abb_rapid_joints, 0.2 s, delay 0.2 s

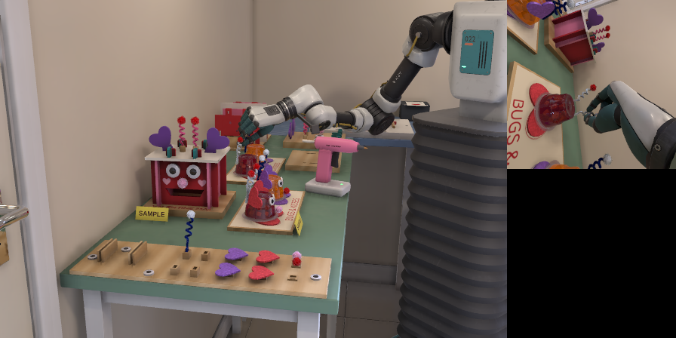R joints -6 36 113 -6 -44 7, 494 -437 98, 44 -53 -73, 90 24 37, 0, tips 15 37 124, 16 57 125, 7 45 66, -10 42 59, -22 41 53. Torso joints 360. Base. Camera 1346 811 434, -56 -78 -27, -81 58 0
MoveAbsJ [-5.5,36.4,113.1,-6.4,-44.2,7.4], vmax, fine, tool0;
g_MoveTo 0.0;
Set_thumb [15.3,36.7,124.0];
Set_index [16.5,56.6,125.3];
Set_middle [6.7,44.8,65.7];
Set_ring [-9.9,41.9,58.6];
Set_little [-21.8,41.3,52.7];
Set_torso [360.0];
Set_base [0.0,0.0,0.0];

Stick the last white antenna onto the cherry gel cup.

MoveAbsJ [-5.4,36.5,113.1,-6.2,-44.3,7.3], vmax, fine, tool0;
Set_thumb [16.2,41.7,122.3];
Set_index [17.1,52.1,123.9];
Set_middle [6.6,44.8,65.8];
Set_ring [-10.0,41.9,58.7];
Set_little [-21.5,41.3,52.7];
Set_base [-0.1,0.1,0.0];
